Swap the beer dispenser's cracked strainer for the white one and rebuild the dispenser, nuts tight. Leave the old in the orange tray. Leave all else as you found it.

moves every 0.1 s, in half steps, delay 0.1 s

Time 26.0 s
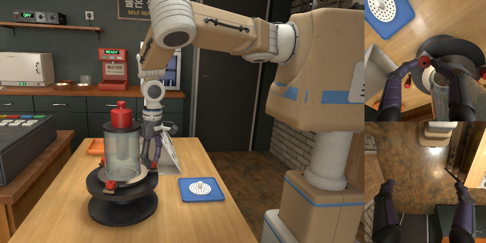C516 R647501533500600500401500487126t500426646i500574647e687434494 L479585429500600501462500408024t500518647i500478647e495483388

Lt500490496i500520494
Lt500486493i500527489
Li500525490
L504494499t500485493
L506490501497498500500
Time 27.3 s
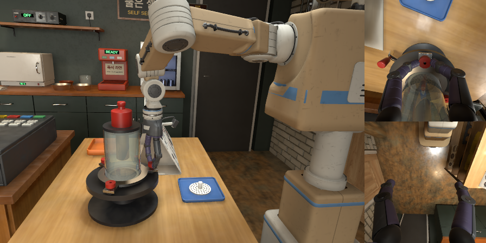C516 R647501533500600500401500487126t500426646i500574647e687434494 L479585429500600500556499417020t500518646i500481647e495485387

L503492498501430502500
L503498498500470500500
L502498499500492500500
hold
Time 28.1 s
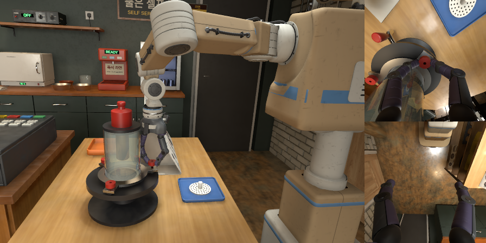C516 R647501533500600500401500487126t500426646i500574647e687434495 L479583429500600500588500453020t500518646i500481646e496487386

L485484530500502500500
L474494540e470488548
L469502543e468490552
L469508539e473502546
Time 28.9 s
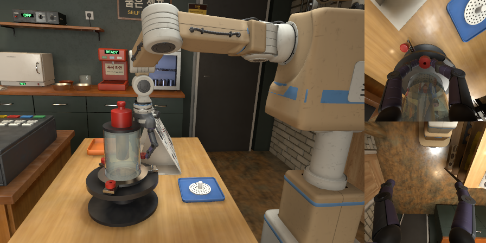C516 R647501533500600500401500487126t500426646i500574647e687434495 L470584441501600500588500452020t500518646i500481646e488486399

L503516498
L503506498
hold
hold
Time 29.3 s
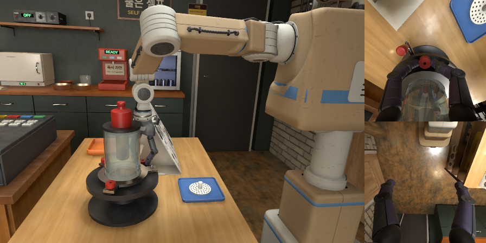C516 R647501533500600500401500487126t500426646i500574647e687434495 L470589441500600500588500452020t500518646i500481646e487487401

hold
Lt500492497i500512496
Lt500499500i500501500
Lt500502500i500498500
Lt500504500i500496500
Lt500509500i500492500
Lt500509500
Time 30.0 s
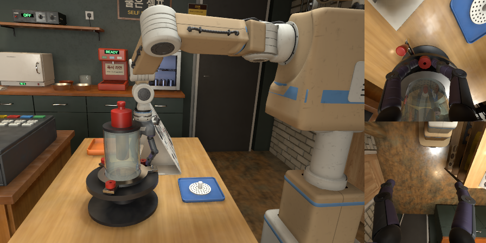C516 R647501533500600500401500487126t500426646i500574647e687434495 L469589441500600500588500452027t500521646i500478647e487487401

Lt500505500i500496500
hold
L503484498
L502466499
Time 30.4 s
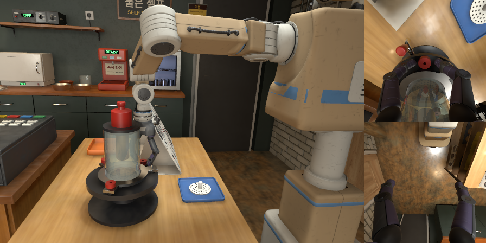C516 R647501533500600500401500487126t500426646i500574647e687434495 L470589441500600500588500452039t500528646i500472647e487487401

L503454498500502500500
L507452495500508500500
L515462490500524500500
L527478479498546501500
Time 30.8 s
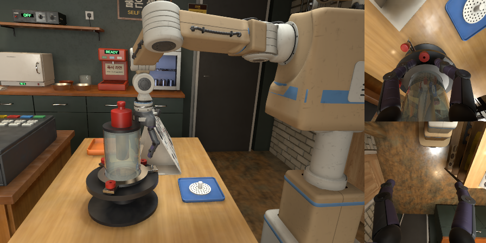C516 R647501533500600500401500487126t500426646i500574647e687434495 L470581441500600500585500448039t500528646i500473647e489485398

L537490469498570501500e515490472
L543494460500586500500e522490465
L542496451499594498500e526486460
L538498442499598498500e530482459
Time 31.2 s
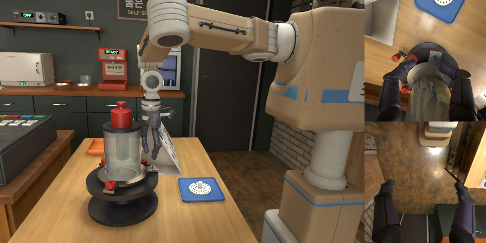C516 R647501533500600500401500487126t500426646i500574647e687434495 L478579434499600500546500411039t500528646i500473647e492483391

L526496440500596500500e532478463
L517496437500598500500e536478460
L507496434499598498500e535478463
L499496432499600498500e533478470
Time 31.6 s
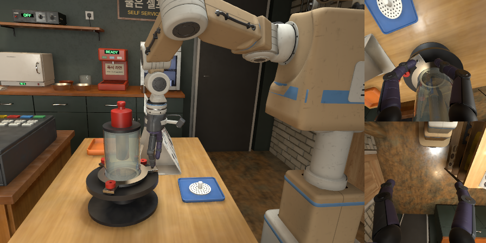C516 R647501532500600500401500487126t500426646i500574647e687434495 L482579421499600500477500403039t500528646i500473647e500478382

L489496435500600500500
L479498439500598500500
L470498443500598500500
L462496446500600500500
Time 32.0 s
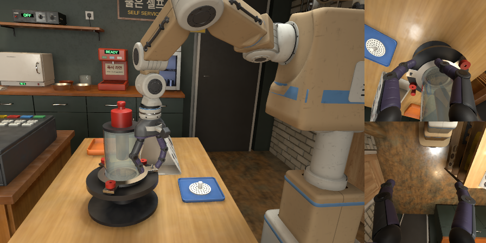C516 R647501532500600500401500487126t500426646i500574647e687434495 L479579408500600500418500443039t500528646i500473647e506473377

L456496455500598500500e490486514
L449496462500600500500e482492520
L446496472501598502500
L443496479500598503500
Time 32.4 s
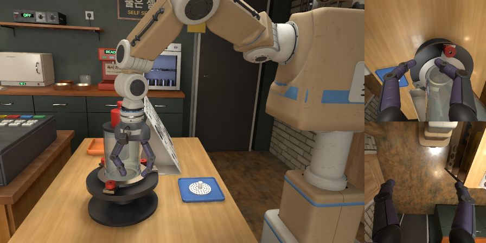C516 R647501533500600500401500487126t500426646i500574647e687434495 L468579399501600501401501512039t500528646i500473647e504470380

L446496489500594503500
L449496497501586502500
L460504499501568502500
L477516499500542503500
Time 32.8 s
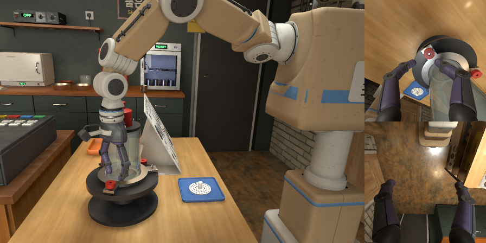C516 R647501533500600500401500487126t500426646i500574647e687434495 L456579397501600501429500570039t500528646i500473647e497469388

L492522499500518503500
L500522500
L502518499
L502514499500500500500
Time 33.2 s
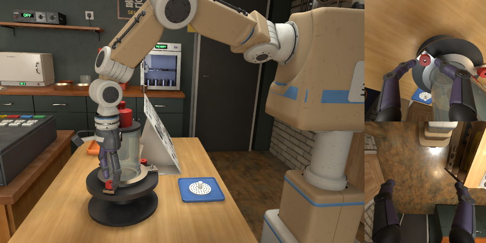C516 R647501532500600500401500487126t500426646i500574647e687434495 L454584398500600500439500579039t500528646i500473647e494472392

L502508499
hold
L503498498
hold
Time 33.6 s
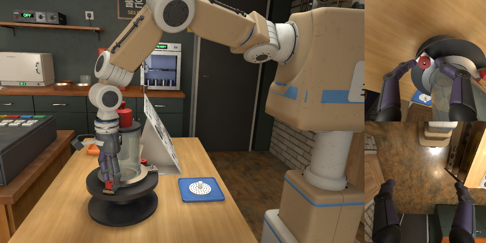C516 R647501533500600500401500487126t500426646i500574647e687434495 L454586398501600500439500579039t500528646i500473647e493474393

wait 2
L504498499t500495500i500505500
L506498498
Lt500495500i500505500
Lt500495500i500505500
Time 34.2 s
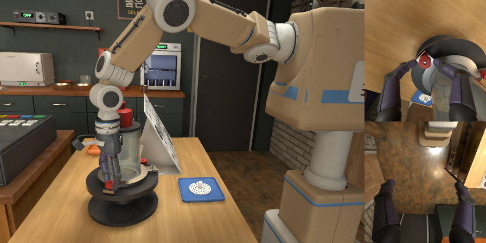C516 R647501533500600500401500487126t500426646i500574647e687434495 L454586398501600500439500579032t500524646i500476647e493474392

Lt500495500i500505500
Lt500495500i500505500
Lt500500499i500505500
Lt500492497i500511496
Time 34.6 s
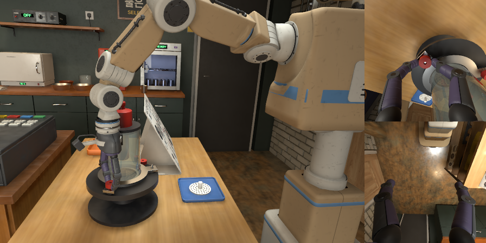C516 R647501533500600500401500487126t500426646i500574647e687434495 L454586397501600500439500579024t500521646i500481647e493474392

Lt500477490i500531485
Lt500465481i500545470
Lt500463478i500548465
L503496498500498500500
L503496498498482501500
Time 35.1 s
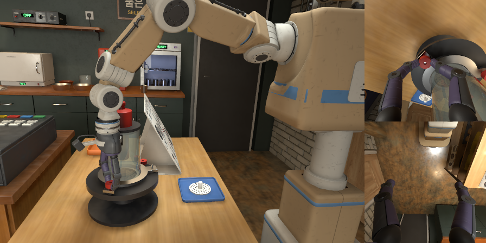C516 R647501533500600500401500487126t500426646i500574647e687434495 L454586398501600500439500579019t500518645i500482646e493474392

L503496498500464503500
L503494498501438502500e507516483
L503494498500418500500
L503496498500406500500
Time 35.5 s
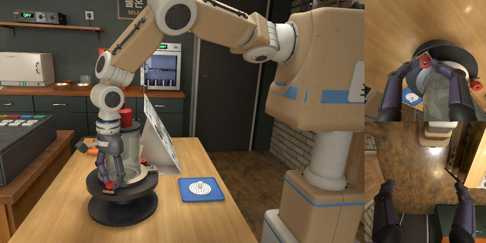C516 R647501533500600500401500487126t500426646i500574647e687434495 L454586398500600500416500554019t500518645i500482646e494475390

L503496498500406500500
L503494498500408500500
L503494498500408500500e505528487
L503496498500406500500
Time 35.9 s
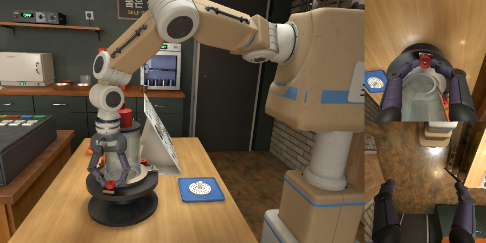C516 R647501533500600500401500487126t500426646i500574647e687434495 L454586398500600500401500488019t500518645i500482646e496479387

L503496498500412500500
L503494498500446500500
hold
hold
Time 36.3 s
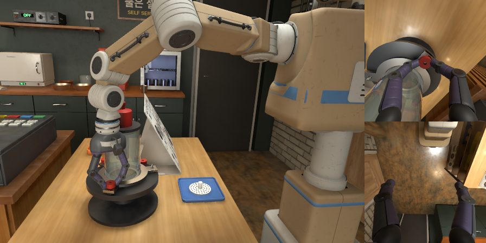C516 R647501533500600500401500487126t500426646i500574647e687434495 L454586398500600500419500441019t500518645i500482646e497483384

hold
Lt500481492i500528487
Lt500499500i500501500
Lt500502500i500498500
Lt500504500i500496500
L503498498500500500500
